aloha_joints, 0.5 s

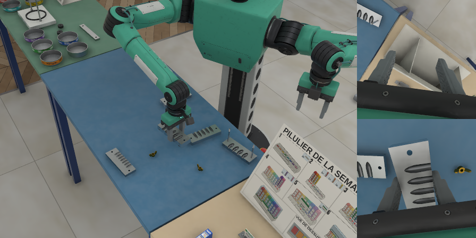R joints 104 12 -113 90 -75 71 1, 584 12 77, 0 -1 -100, 95 -31 0, 48. L joints 144 71 -121 105 111 -105 32, 481 450 320, 0 0 -100, 0 100 0, 66. Torso joints 552. Camera 1559 564 1187, -64 -36 -68, -50 87 1
[2.505, 1.234, -2.111, 1.826, 1.939, -1.840, 0.561, 0.60, 1.822, 0.215, -1.969, 1.567, -1.314, 1.244, 0.009, 0.43, 0.552]

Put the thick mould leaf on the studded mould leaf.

[2.505, 1.234, -2.111, 1.828, 1.939, -1.839, 0.564, 0.60, 1.810, -0.117, -1.888, 1.275, -1.240, 1.328, 0.046, 0.32, 0.553]
